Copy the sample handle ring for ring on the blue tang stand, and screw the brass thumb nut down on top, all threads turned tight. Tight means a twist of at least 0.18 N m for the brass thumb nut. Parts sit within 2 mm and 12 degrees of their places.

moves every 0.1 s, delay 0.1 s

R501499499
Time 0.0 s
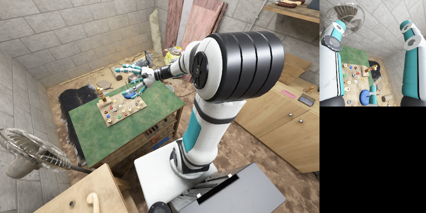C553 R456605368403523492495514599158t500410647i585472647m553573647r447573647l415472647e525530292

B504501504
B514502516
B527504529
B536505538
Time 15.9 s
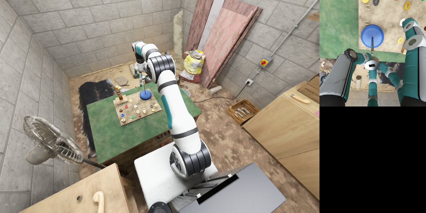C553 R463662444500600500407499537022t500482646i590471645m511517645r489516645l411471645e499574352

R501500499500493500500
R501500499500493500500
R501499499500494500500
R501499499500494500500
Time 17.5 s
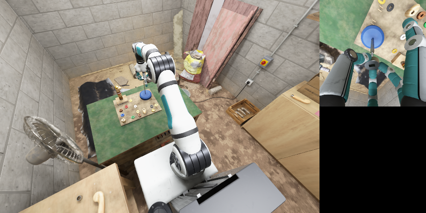C553 R464664444500600500400500495022t500482646i590471645m511517645r489516645l411471645e499574351

R502499499501493500500
R501499499500493500500
R501500499500493500500
R501500499500493500500
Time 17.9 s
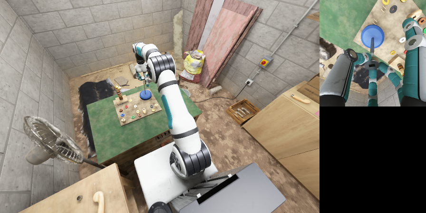C553 R464664444499600501401500484022t500482646i590471645m511517645r489516645l411471645e499573351

R501499499500493500500
R501500499500493500500
R502500499500494500500
R502500499500494500500
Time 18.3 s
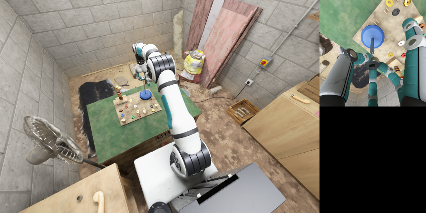C553 R464664444500600501404500474022t500482646i590471645m511517645r489516645l411471645e499574351

R501499499500493500500
R501499499500493500500
R501500499500493500500
R501500499501493500500
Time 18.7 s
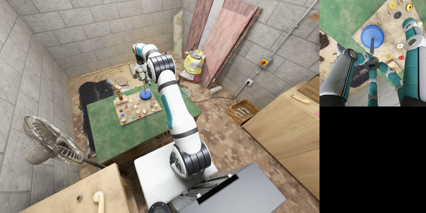C553 R464664444500600501407500464022t500482646i590471645m511517645r489516645l411471645e499574351

R501500499501493500500
R502500499500493500500
R502500499500493500500
R501500500500493501500
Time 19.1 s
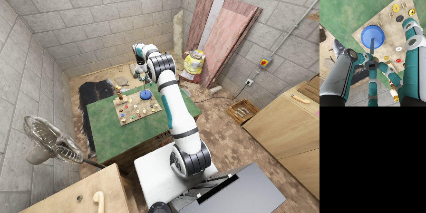C553 R464665444500600501411500454022t500482646i590471645m511517645r489516645l411471645e499574351

R501500499500493501500
R501501499500493500500
R501500499500493500500
R501500499500493500500
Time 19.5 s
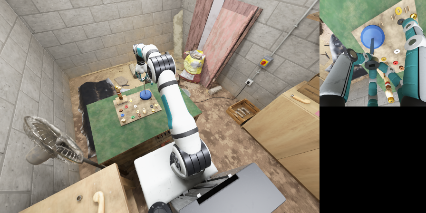C553 R464666444499600501417500445022t500482646i590471645m511517645r489516645l411471645e500574351

R502501499500493500500m494492496r507492495
R502502499500494500500
R501504499501496500500
R501506499501497500500
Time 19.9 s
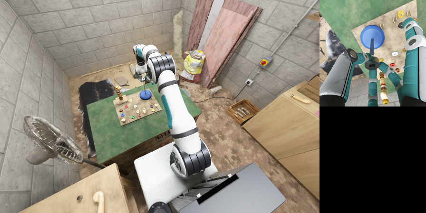C553 R464667444499600501423500437022t500482646i590471645m511516646r489517645l411471645e500574352

R501508499500498500500
R501508500
R501508500
R501509499
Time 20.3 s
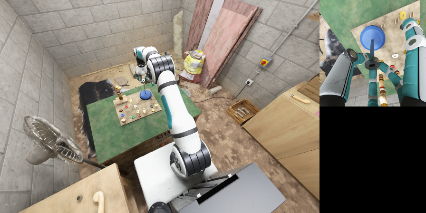C553 R464671444499600501424500435022t500482646i590471645m511516646r489517645l411471645e499575352

R501510499
R501512499
R501523499
R501529499t500507496m495494496r505493496
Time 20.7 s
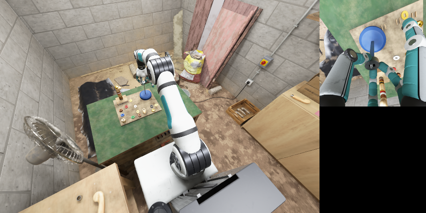C553 R464676444499600501424500435022t500482645i590471645m511517646r489517645l411471645e499577353

R501533498t500503499m498498499r502498499
R501532499t500500499m501500500r500501500
R501525499t500500499m501501500r500501500
R501517499t500500499m501501500r500501500
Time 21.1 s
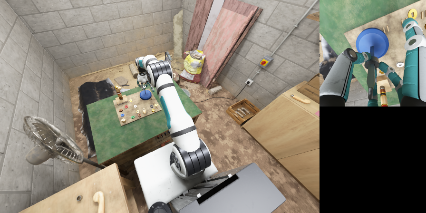C553 R464691444499600501424500435025t500480646i590471645m512517646r488517646l411471645e498584356

R501508499t500499500m501501500r499501500
Rt500497500m502503500r498503500
R501499499t500493500i508498496m503504500r496505500l492497496
Ri513496492m503504500l484495491
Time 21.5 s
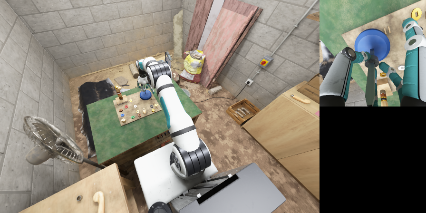C553 R464694444499600501424500435029t500478646i590471645m513519646r487519646l411471645e497587357

Rt500495501i513496492r497502501l484495491
R501497499t500499501i513496491r499500500l486495490
R501486499i511496491l491497492
R501472499i509497493r500499500l495499496
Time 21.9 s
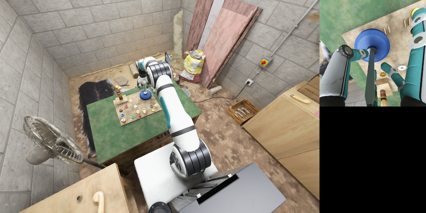C553 R464693443499600501424500435038t500473646i605466636m516522646r484522646l393465634e497586357

R501457500i506498495
R500449499l496499497
R497446495500503500500l496499496
R491449490500506500500l497499497
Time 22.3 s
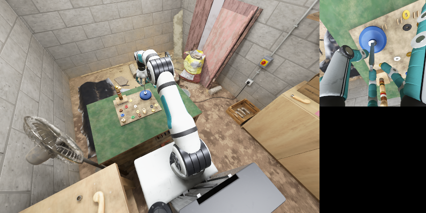C553 R464674443499600502424500436038t500473646i613463629m516522646r484522646l390465632e499578353

R481459483499511500500
R473470476499516500500
R468481473499519500500
R468489472500519500500
